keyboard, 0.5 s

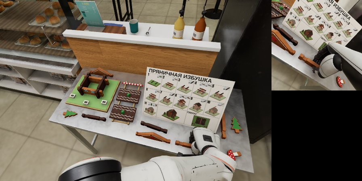R 223 803 237, -1 100 1, 25 -1 97, 11, tips 21 51 176, 34 84 178, 8 84 177, -14 57 89, -30 56 80. Base. Camera 837, -7 80 60, 100 9 0

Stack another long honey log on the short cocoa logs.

> a59 r53 w42 x11 ring -1 1 -5 little -1 1 -4
